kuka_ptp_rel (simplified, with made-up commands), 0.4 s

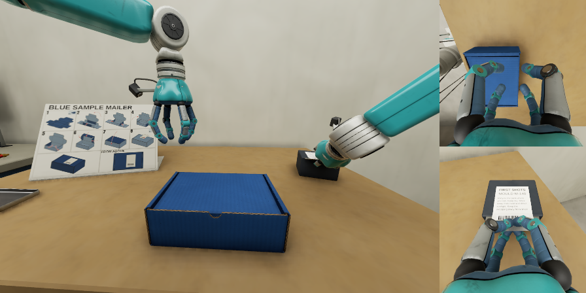R joints 98 52 -125 97 25 -60 -95, 634 -345 83, 81 -32 -50, -59 -53 -61, 0, tips 0 -7 122, 9 0 123, 0 6 122, -6 0 122. L joints 103 38 -88 79 107 -83 -80, 519 107 180, 1 1 -100, 75 66 1, 43, tips 0 28 123, 28 0 123, 0 -28 123, -28 0 123. Torso joints 403. Base. Head 0 14. Camera 170 0 245, 97 0 -25, 0 -100 0

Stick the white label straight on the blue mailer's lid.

R: PTP_REL {A1 2.92, A2 1.81, A3 0.07, A4 1.66, A5 2.24, A6 0.29, A7 -2.27}
R: SET_thumb({thumb_x 0.0, thumb_y 1.5, thumb_z -2.4})
R: SET_index({index_x -1.7, index_y 0.0, index_z -5.2})
R: SET_middle({middle_x 0.0, middle_y -1.8, middle_z -3.6})
R: SET_ring({ring_x 2.1, ring_y 0.0, ring_z -3.6})
L: PTP_REL {A1 0.08, A2 0.31, A3 0.03, A4 0.58, A5 -0.02, A6 0.08, A7 0.29}
L: GRIP(43.0)
